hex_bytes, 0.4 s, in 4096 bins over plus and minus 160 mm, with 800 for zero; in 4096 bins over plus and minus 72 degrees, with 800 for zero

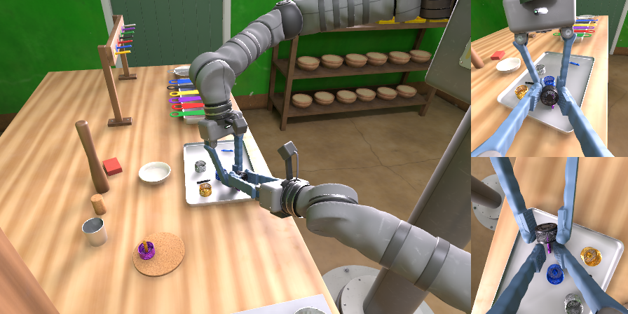R 1 483 557, 19 96 -22, -77 0 -64, 14. L 24 454 524, -58 36 73, 82 26 52, 28. Camera 1308, 1 60 80, 100 -2 0

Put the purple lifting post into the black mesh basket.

7E77F87F37FB83880BE278087F9825800800800CF1
